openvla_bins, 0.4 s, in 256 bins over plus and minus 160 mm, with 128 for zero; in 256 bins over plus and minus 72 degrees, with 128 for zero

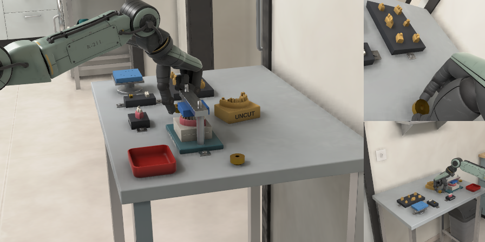R -8 -40 1463, 4 94 34, 71 -26 65, 12, tips 19 34 148, 21 75 150, 8 54 76, -13 51 67. Camera 495, -4 -94 -34

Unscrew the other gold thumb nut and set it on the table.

128 135 130 128 128 128 0 128 128 128 128 128 128 128 128 128 128 128 128
